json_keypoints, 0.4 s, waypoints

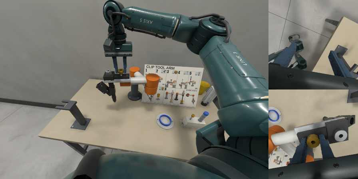R 492 -117 354, -1 1 -100, 34 94 0, 29. L 350 380 295, 0 -1 -100, 94 -33 0, 78. Base. Head -22 41. Camera 108 -32 566, 70 -28 -65, -37 -93 0
{"right": {"points": [493.3, -117.7, 474.2, 483.6, -140.0, 354.2, 500.1, -93.9, 354.3]}, "left": {"points": [349.1, 381.1, 415.3, 395.7, 364.3, 295.5, 303.4, 396.6, 295.0]}, "base": [0.0, 0.0, 0.000], "head": [-0.383, 0.712]}

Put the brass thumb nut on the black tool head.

{"right": {"points": [492.3, -118.0, 469.8, 487.9, -126.8, 349.8, 495.1, -107.8, 349.9]}, "base": [-0.1, 0.0, 0.000]}
